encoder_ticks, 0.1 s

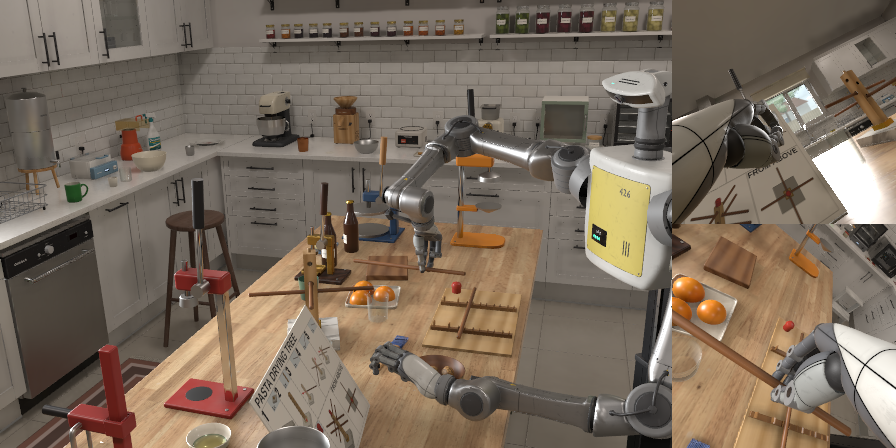R joints 69 85 -85 108 -92 95 -11, 438 -433 198, 9 14 -99, -66 -73 -16, 6, tips 17 42 135, 26 64 136, 7 64 136, -11 43 71. L joints 23 23 -44 87 19 5 19, 689 1 114, 53 -63 -57, -45 36 -81, 0, tips 27 -88 110, 25 -98 118, 5 -91 120, -14 -84 114. Torso joints 912. Base. Camera 1094 1339 942, -21 -93 -31, -97 23 -4
2831,3013,1082,3278,998,3133,1928,6,17,42,135,26,64,136,7,64,136,-11,43,71,2315,2311,1542,3033,2265,2105,2263,0,27,-88,110,25,-98,118,5,-91,120,-14,-84,114,912,0,0,2048

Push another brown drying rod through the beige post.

2863,3002,1089,3269,957,3117,1787,0,24,73,121,24,51,132,6,51,131,-11,43,72,2315,2311,1541,3032,2265,2106,2262,0,28,-90,108,25,-95,117,5,-91,120,-14,-84,113,913,0,0,2048
